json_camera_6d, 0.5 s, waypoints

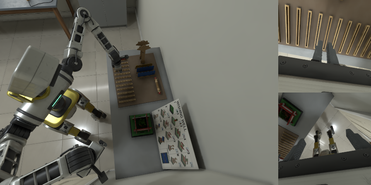R -185 281 605, -4 40 92, -50 78 -36, 110. L -154 -184 1170, 11 38 92, 18 90 -39, 13. Base. Camera 1123, 4 -40 -92
{"right": {"position": [-0.185, 0.281, 0.605], "rotation": [0.862, 0.477, -0.169, -0.504, 0.783, -0.365], "gripper": 0.110}, "left": {"position": [-0.154, -0.184, 1.170], "rotation": [0.977, -0.212, -0.029, 0.184, 0.902, -0.390], "gripper": 0.013}, "base": [0.000, 0.000, 0.000]}

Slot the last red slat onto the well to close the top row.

{"right": {"position": [-0.185, 0.281, 0.605], "rotation": [0.863, 0.477, -0.170, -0.504, 0.782, -0.365], "gripper": 0.110}, "left": {"position": [-0.206, -0.319, 1.262], "rotation": [0.974, -0.224, -0.031, 0.196, 0.902, -0.385], "gripper": 0.013}, "base": [0.000, 0.000, 0.000]}
